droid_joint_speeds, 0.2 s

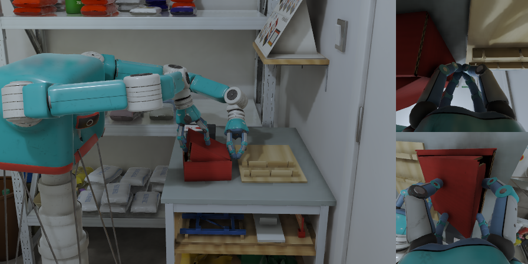R joints 99 19 -80 87 80 -81 -55, 471 50 107, 27 4 -96, -78 59 -20, 90, tips 0 -52 123, 52 0 123, 0 52 123, -52 0 123. L joints 77 36 -71 58 119 -59 -107, 606 82 51, 4 -65 -76, 67 58 -46, 1, tips 0 7 123, 8 0 123, 0 -7 123, -7 0 123. Torso joints 354. Base. Camera 620 -1367 608, -9 95 -31, 100 10 0

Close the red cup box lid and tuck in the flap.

[0.09, 0.05, -0.15, 0.26, -0.23, 0.12, 0.30, 0.30, 0.000, 0.000, 0.000, 0.000, 0.000, 0.000, 0.000, 0.000, 0.000, 0.000, 0.000, 0.000, 0.03, 0.03, 0.00, 0.04, 0.00, -0.01, 0.04, 1.00, 0.000, 0.000, 0.000, 0.000, 0.000, 0.000, 0.000, 0.000, 0.000, 0.000, 0.000, 0.000, -0.019, 0.000, 0.000, 0.00]
